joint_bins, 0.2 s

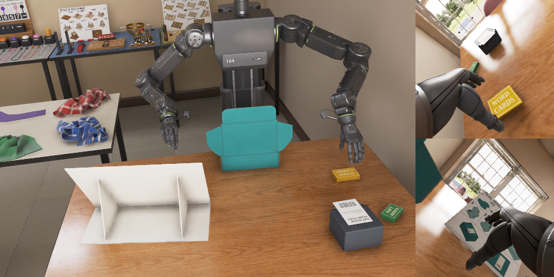R joints -7 52 -10 116 9 -27 43, 527 -304 901, 57 8 -82, 81 11 57, 81, tips 13 -10 103, 17 89 104, 3 90 105, -11 90 102, -23 86 87. L joints 57 57 -75 90 43 -50 53, 585 327 842, 0 0 -100, -99 -13 0, 81, tips 12 11 103, 18 -89 104, 4 -89 105, -11 -90 102, -23 -88 86. Torso joints 732. Base. Camera 1917 -139 1666, -88 -3 -47, 1 100 -8

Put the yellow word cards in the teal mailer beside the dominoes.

128 128 128 128 128 128 128 255 128 128 128 128 128 128 128 128 128 128 128 128 128 128 128 121 119 126 114 120 139 130 226 128 119 130 128 132 129 128 132 128 128 132 128 128 130 129 128 128 128 128
